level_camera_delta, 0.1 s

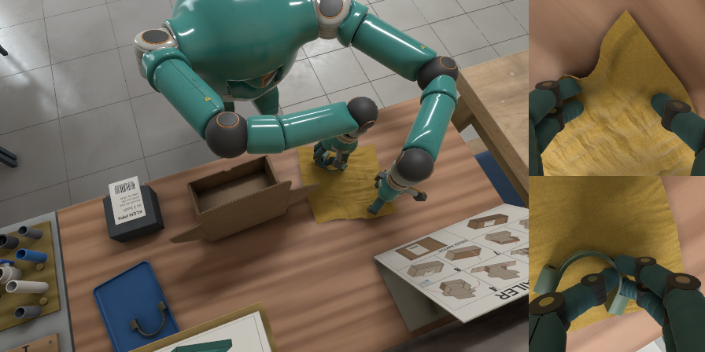R 184 836 367, -16 98 -7, -97 -14 18, 0, tips 0 -6 144, 12 6 147, -12 6 146. L 324 848 264, 0 100 1, -51 1 -86, 60, tips 0 39 145, 12 -38 147, -12 -38 147. Base. Camera 1646, 1 93 36, 100 -1 0

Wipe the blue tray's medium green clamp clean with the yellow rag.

R539503473500500500500t500518490i500484492m500484492 L502512500499500501502t500502500i500499502m500499501 B500500500
